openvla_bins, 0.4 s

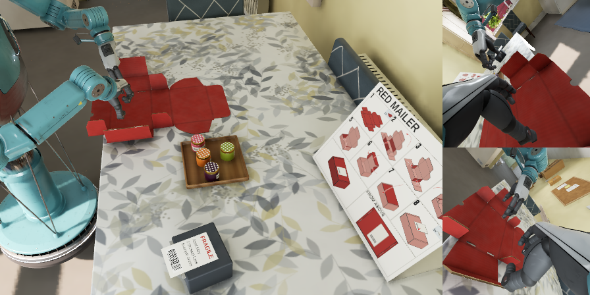R -289 -121 1094, 22 62 75, 12 -79 61, 29, tips 17 16 107, 16 77 108, 6 44 74. L -362 -230 1249, 15 67 72, -42 -62 66, 77, tips 16 4 124, 18 -101 125, 4 -74 122. Base. Camera 831, -1 -70 -71

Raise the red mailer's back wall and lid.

128 128 128 128 128 128 77 128 128 128 128 128 128 128 128 128 128 128 128 128 128 128 255 129 129 127 129 125 127 128 125 128 128 128 128
